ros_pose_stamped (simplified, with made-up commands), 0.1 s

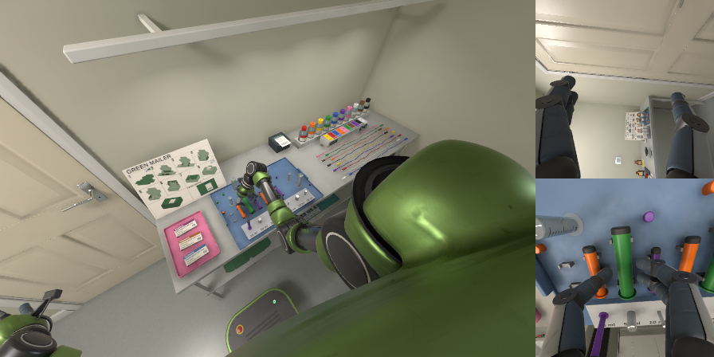R 576 -224 55, 0 0 -100, 1 -100 0, 32, tips 0 -25 146, 12 24 147, -12 24 147. L 467 483 388, 83 56 0, 0 0 -100, 126, tips 0 75 145, 12 -74 147, -12 -74 147. Base. Head -33 52. Camera 96 -41 899, 52 -34 -78, -55 -84 0
right_pose: {position: {x: 0.5762, y: -0.2242, z: 0.0552}, orientation: {x: 1.000, y: 0.003, z: 0.000, w: 0.001}}
right_gripper: {position: 0.0322}
right_thumb: {thumb_x: 0.0000, thumb_y: -0.0254, thumb_z: 0.1457}
right_index: {index_x: 0.0115, index_y: 0.0238, index_z: 0.1467}
right_middle: {middle_x: -0.0115, middle_y: 0.0239, middle_z: 0.1467}
left_pose: {position: {x: 0.4671, y: 0.4828, z: 0.3883}, orientation: {x: -0.625, y: 0.332, z: -0.332, w: 0.624}}
left_gripper: {position: 0.1261}
left_thumb: {thumb_x: 0.0000, thumb_y: 0.0752, thumb_z: 0.1454}
left_index: {index_x: 0.0115, index_y: -0.0741, index_z: 0.1465}
left_middle: {middle_x: -0.0115, middle_y: -0.0741, middle_z: 0.1465}
base: {forward: 0.0000, left: 0.0000, turn_left: 0.000}
head: {pan: -0.579, tilt: 0.901}

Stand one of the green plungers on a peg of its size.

right_pose: {position: {x: 0.5764, y: -0.2236, z: 0.0394}, orientation: {x: 1.000, y: 0.008, z: 0.000, w: 0.001}}
right_gripper: {position: 0.0319}
right_thumb: {thumb_x: 0.0000, thumb_y: -0.0254, thumb_z: 0.1458}
right_index: {index_x: 0.0115, index_y: 0.0234, index_z: 0.1466}
right_middle: {middle_x: -0.0115, middle_y: 0.0240, middle_z: 0.1467}
left_pose: {position: {x: 0.4673, y: 0.4828, z: 0.3882}, orientation: {x: -0.625, y: 0.332, z: -0.332, w: 0.624}}
base: {forward: 0.0001, left: -0.0001, turn_left: 0.000}
